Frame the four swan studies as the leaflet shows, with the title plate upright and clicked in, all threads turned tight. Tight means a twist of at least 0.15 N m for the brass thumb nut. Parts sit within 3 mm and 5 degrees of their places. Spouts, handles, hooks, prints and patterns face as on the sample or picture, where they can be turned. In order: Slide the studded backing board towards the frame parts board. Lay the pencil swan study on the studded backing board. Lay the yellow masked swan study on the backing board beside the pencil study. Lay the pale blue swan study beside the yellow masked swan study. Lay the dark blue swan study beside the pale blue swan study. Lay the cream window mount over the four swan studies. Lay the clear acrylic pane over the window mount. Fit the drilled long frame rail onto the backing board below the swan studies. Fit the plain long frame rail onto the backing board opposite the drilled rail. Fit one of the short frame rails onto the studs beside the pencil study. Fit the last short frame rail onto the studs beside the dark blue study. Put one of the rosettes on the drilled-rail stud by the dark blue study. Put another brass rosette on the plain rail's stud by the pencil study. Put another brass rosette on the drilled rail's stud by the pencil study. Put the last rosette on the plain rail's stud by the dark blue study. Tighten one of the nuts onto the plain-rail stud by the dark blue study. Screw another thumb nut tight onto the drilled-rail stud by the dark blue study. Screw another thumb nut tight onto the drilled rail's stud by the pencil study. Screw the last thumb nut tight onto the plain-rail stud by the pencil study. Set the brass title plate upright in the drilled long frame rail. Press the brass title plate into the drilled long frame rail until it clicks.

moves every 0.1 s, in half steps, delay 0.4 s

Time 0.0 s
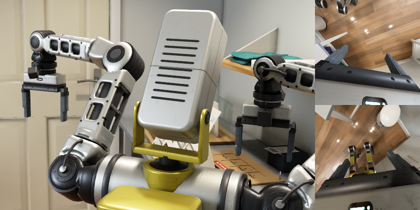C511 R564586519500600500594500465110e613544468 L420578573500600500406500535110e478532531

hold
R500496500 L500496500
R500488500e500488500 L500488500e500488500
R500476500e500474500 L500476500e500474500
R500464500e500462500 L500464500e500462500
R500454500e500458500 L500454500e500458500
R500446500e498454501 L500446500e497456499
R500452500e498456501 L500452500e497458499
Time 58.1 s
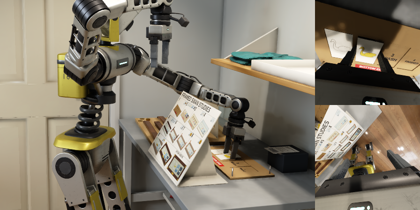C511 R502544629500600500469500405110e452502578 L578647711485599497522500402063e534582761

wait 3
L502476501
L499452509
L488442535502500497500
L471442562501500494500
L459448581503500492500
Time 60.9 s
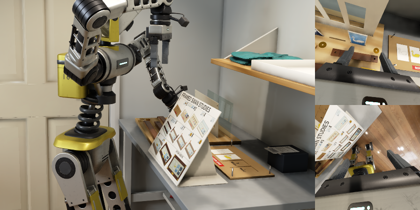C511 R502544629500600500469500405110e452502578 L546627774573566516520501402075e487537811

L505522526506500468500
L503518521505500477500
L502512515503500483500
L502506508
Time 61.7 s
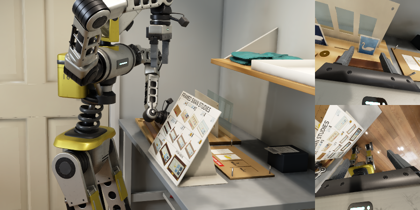C511 R502544629500600500469500405110e452502578 L547634784595526518519500402075e496555809

L513504501
L526508504
L537510504
L541510506502500501500
L535510508
L525508506
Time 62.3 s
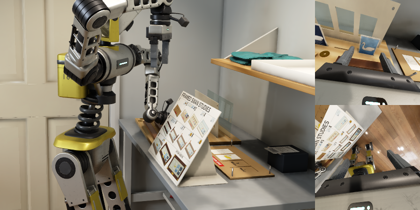C511 R502544629500600500469500405110e452502578 L548634784595526518519500402075e496556809

L513504501
hold
hold
L498500499500500500484
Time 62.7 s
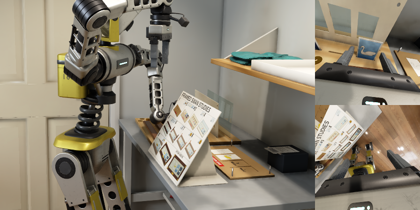C511 R502544629500600500469500405110e452502578 L556636786595526519519501402075e497558808

hold
hold
hold
hold
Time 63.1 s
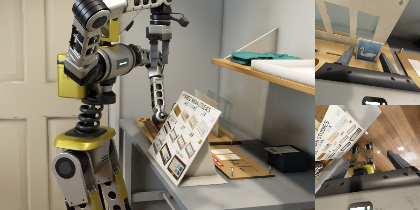C511 R502544629500600500469500405110e452502578 L558637786595526519519501402075e498558808

hold
L500482500
L497462501
L489450498
L480452495
L479460485499502497500
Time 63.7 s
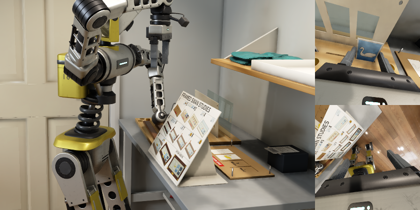C511 R502544629500600500469500405110e452502578 L558637786595526519519501402063e498558808

L489470472498504492500
L518484452495504485500
L547496435494506480500
L565502425493508484500
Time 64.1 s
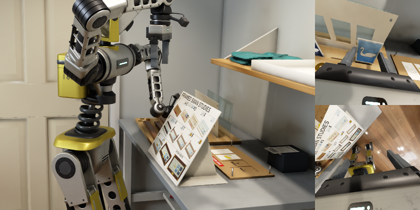C511 R502544629500600500469500405110e452502578 L555626785595526518519501402063e494550810

L571506419490510494500
L568510420488510509500
L563514429486510522500
L549514443487510532500
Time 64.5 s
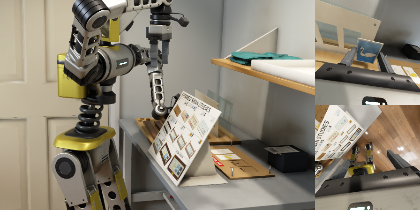C511 R502544629500600500469500405110e452502578 L561624774598516514515495401063e497555808

L535514458490510536500
L523512470491508537500
L516512477494508536500
L513512480494508536500
